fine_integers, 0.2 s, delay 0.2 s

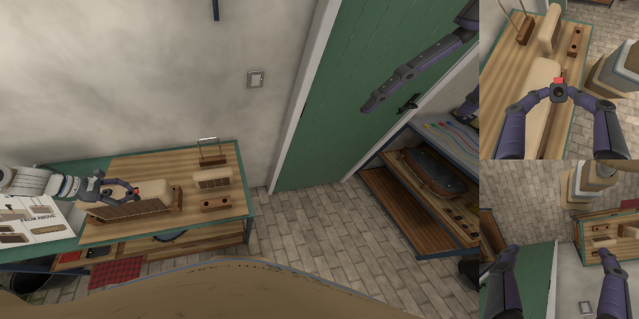R 313 -264 1445, 0 0 -100, 0 100 0, 126, tips 0 -74 146, 0 74 147. L 338 415 1049, 29 -50 -82, -87 -50 0, 23, tips 0 19 145, 0 -20 145. Base. Head 2 52. Camera 90 3 1588, 61 2 -79, 3 -100 0
31329,-26450,144521,-19,-31390,-1,12610,0,-7439,14612,0,7364,14674,33784,41516,104928,23720,-13755,7503,2304,0,1919,14505,0,-2045,14538,0,0,0,339,9080

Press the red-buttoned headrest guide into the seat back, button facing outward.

31144,-26384,144588,-20,-31404,7,12610,0,-7436,14613,0,7360,14675,33692,41580,104965,23717,-13759,7524,845,0,-790,13160,0,1947,12338,-2322,5226,-1353,311,9058
